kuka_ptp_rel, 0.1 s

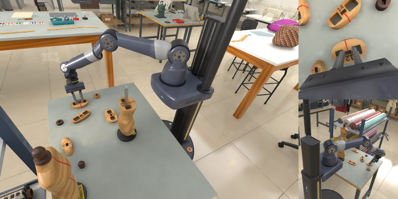R joints 31 91 29 22 77 46, 599 -232 762, -4 45 -89, 100 8 0, 27. Torso joints 580. Base. Camera 576 607 1448, -40 -65 -65, -89 45 9

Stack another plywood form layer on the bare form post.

PTP_REL {A1 0.00, A2 -0.98, A3 0.91, A4 0.00, A5 0.06, A6 0.02}
GRIP(0.0)
